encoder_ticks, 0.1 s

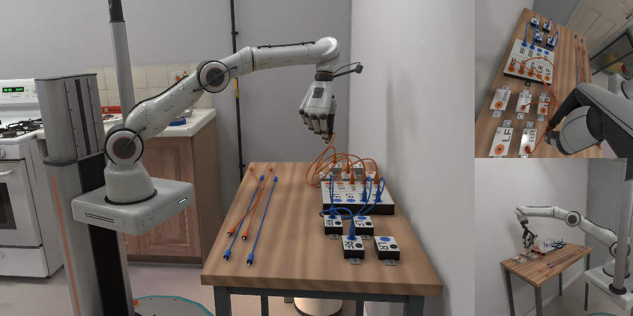R joints -45 51 37 -57 131 92, 578 472 1006, 2 37 -93, -10 -93 -37, 0, tips 20 53 177, 23 80 179, 9 64 89, -14 61 80, -31 60 72. Torso joints 468. Base. Camera 1008 -888 1347, -49 83 -28, 87 50 -6
1536,2630,2471,1400,3535,3091,0,20,53,177,23,80,179,9,64,89,-14,61,80,-31,60,72,468,0,0,2048

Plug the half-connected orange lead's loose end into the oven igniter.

1526,2613,2510,1393,3406,3129,0,23,70,172,26,62,173,9,64,89,-14,60,79,-31,60,72,468,0,0,2048
